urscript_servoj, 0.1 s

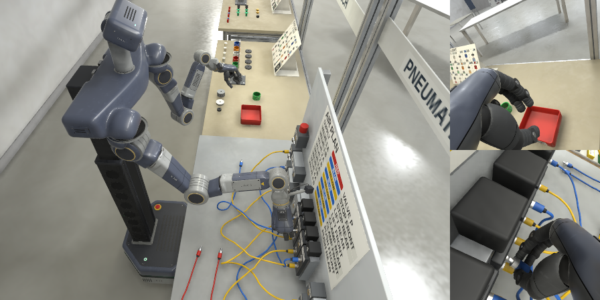R joints 6 48 -6 56 -23 -90 93, 647 -313 975, 27 16 -95, -1 -98 -17, 9, tips 15 36 123, 23 60 124, 5 60 124, -10 43 56, -22 42 51. L joints 44 22 8 120 20 -94 -1, 411 453 1103, 32 -8 -94, -77 -60 -21, 27, tips 15 -26 124, 23 -68 125, 6 -68 126, -10 -41 66, -22 -39 60. Torso joints 691. Base. Camera 405 -842 1981, -2 68 -74, 100 5 2
servoj([0.1019, 0.8412, -0.1066, 0.9761, -0.3945, -1.5701, 1.6269]) # right
rq_move(230) # right
set_thumb([0.015, 0.036, 0.123]) # right
set_index([0.023, 0.060, 0.124]) # right
set_middle([0.005, 0.060, 0.124]) # right
set_ring([-0.010, 0.043, 0.056]) # right
set_little([-0.022, 0.042, 0.051]) # right
servoj([0.7592, 0.3773, 0.1475, 2.0901, 0.3557, -1.6480, -0.0176]) # left
rq_move(183) # left
set_thumb([0.015, -0.026, 0.124]) # left
set_index([0.023, -0.068, 0.125]) # left
set_middle([0.006, -0.068, 0.126]) # left
set_ring([-0.010, -0.041, 0.066]) # left
set_little([-0.022, -0.039, 0.060]) # left
set_torso([0.691])
set_base([0.000, 0.000, 0.0000])

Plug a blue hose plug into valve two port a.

servoj([0.1003, 0.8530, -0.1062, 0.9555, -0.3946, -1.5601, 1.6308]) # right
rq_move(255) # right
set_thumb([0.017, 0.055, 0.115]) # right
set_index([0.022, 0.050, 0.121]) # right
set_middle([0.005, 0.050, 0.120]) # right
set_ring([-0.011, 0.042, 0.056]) # right
set_little([-0.021, 0.041, 0.052]) # right
servoj([0.7580, 0.3779, 0.1464, 2.0879, 0.3539, -1.6468, -0.0169]) # left
